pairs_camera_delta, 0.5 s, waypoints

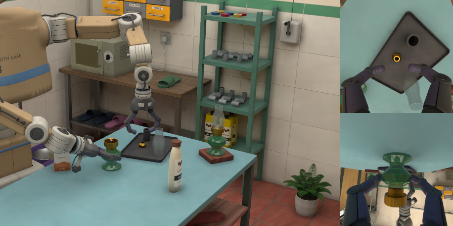R -206 143 1816, 61 25 75, -71 -26 66, 61, tips 0 -39 146, 0 38 146. L -103 77 1984, -3 94 34, 92 -10 37, 47, tips 0 32 130, 0 -32 131. Base. Camera 1542, 3 -94 -34

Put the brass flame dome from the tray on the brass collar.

R: position x=+0 y=+0 z=+0 grip=-15 thumb thumb_x=+0 thumb_y=+36 thumb_z=-11 index index_x=+0 index_y=-49 index_z=-20 | L: position x=-2 y=+31 z=+11 grip=-9 thumb thumb_x=+0 thumb_y=-5 thumb_z=-1 index index_x=+0 index_y=+4 index_z=+0
